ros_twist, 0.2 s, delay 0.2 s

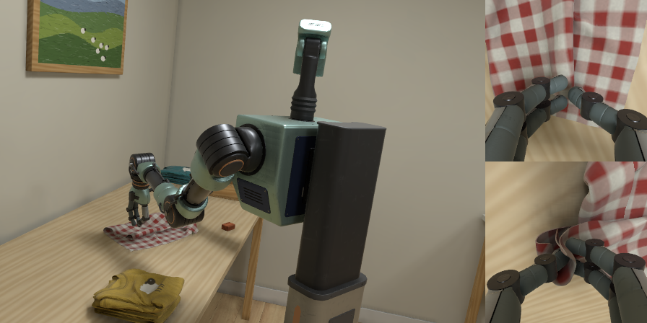R 715 -168 69, 21 3 -98, -13 99 0, 0, tips 0 -5 143, 12 8 145, -12 7 145. L 650 113 72, 19 -11 -97, -97 -16 -18, 0, tips 0 11 144, 12 -7 148, -12 -6 147. Base. Camera -728 904 646, 72 -66 -19, -65 -75 12

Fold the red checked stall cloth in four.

right_twist: {linear: {x: -0.003, y: 0.002, z: 0.003}, angular: {x: 0.00, y: 0.00, z: 0.00}}
right_gripper: {position: 0.000}
right_thumb: {thumb_x: 0.000, thumb_y: 0.000, thumb_z: 0.000}
right_index: {index_x: 0.000, index_y: 0.000, index_z: 0.000}
right_middle: {middle_x: 0.000, middle_y: 0.000, middle_z: 0.000}
left_twist: {linear: {x: -0.004, y: 0.001, z: 0.003}, angular: {x: 0.00, y: 0.00, z: 0.00}}
left_gripper: {position: 0.000}
left_thumb: {thumb_x: 0.000, thumb_y: -0.017, thumb_z: -0.010}
left_index: {index_x: 0.000, index_y: 0.027, index_z: -0.011}
left_middle: {middle_x: 0.000, middle_y: 0.026, middle_z: -0.012}
cmd_vel: {linear: {x: 0.001, y: -0.001}, angular: {z: 0.00}}
